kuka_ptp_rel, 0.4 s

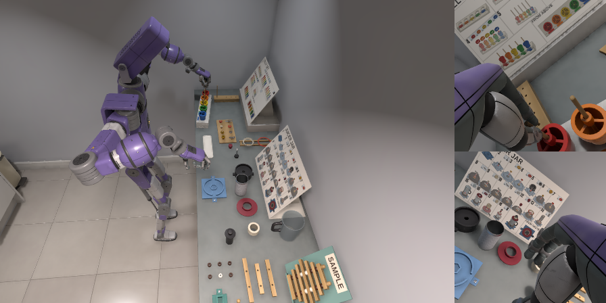R joints 92 111 -70 133 -93 66 -154, 292 -391 1192, 0 1 -100, 100 0 0, 56, tips 15 11 124, 24 82 125, 6 82 126, -10 40 66. L joints 74 97 -92 96 99 -25 -14, 373 521 1012, 8 2 -100, -99 10 -7, 0, tips 15 -36 124, 16 -54 126, 7 -43 71, -10 -41 63. Torso joints 541. Base. Camera 310 -1147 2070, 10 69 -72, 99 -10 4

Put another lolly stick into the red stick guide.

R: GRIP(55.9)
L: PTP_REL {A1 0.00, A2 0.03, A3 0.01, A4 0.05, A5 -0.04, A6 0.01, A7 0.04}
L: GRIP(2.6)
L: SET_thumb({thumb_x 0.6, thumb_y 4.8, thumb_z 0.1})
L: SET_index({index_x 0.0, index_y -4.9, index_z 0.1})
